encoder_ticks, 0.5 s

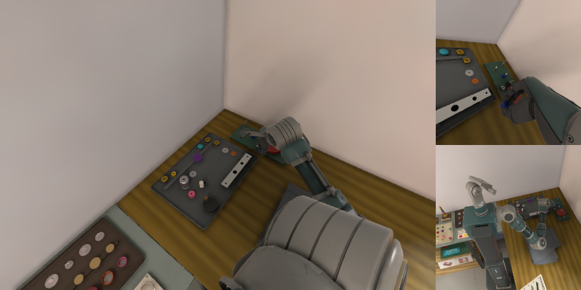R joints -25 32 43 121 23 -82 33, 319 -519 124, 1 -1 -100, 64 -77 1, 9, tips 14 35 125, 24 59 126, 6 59 125, -10 43 56, -22 42 52. Torso joints 764. Base. Head -46 48. Camera 105 -62 683, 47 -48 -75, -72 -70 0
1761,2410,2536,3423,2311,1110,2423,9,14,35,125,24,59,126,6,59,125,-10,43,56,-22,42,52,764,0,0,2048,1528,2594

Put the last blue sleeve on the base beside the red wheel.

1792,2444,2626,3258,2292,1135,2428,0,16,45,122,23,52,124,6,56,124,-10,43,56,-22,41,52,764,0,0,2048,1529,2594
